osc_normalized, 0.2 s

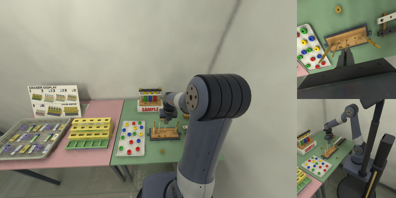R 446 11 158, 0 0 -100, 1 -100 0, 5. Base. Camera 26 151 739, 76 -3 -65, -3 -100 0

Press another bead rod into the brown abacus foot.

[0.009, -0.003, -0.003, 0.000, 0.000, 0.000, 1.00, 0.000, 0.000, 0.000]
